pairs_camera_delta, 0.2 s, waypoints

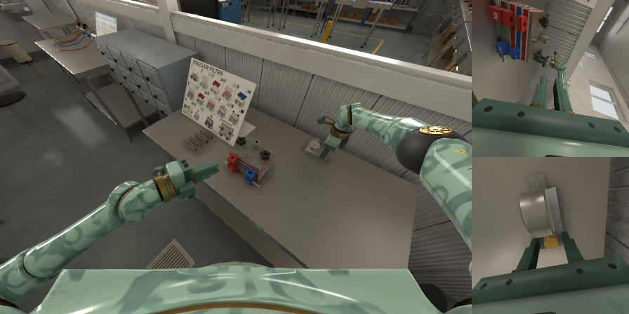R 408 -20 723, 0 62 79, 64 -60 48, 42. L -64 31 457, 81 -33 49, 9 -75 -66, 13. Base. Head 0 52. Camera 592, 0 -61 -79

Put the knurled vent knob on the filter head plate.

R: position x=+0 y=+2 z=+2 rotation rx=+0.1 ry=+0.7 rz=+0.4 | L: position x=+0 y=+0 z=+0 | base forward=+0 left=+0 turn_left=+0.0
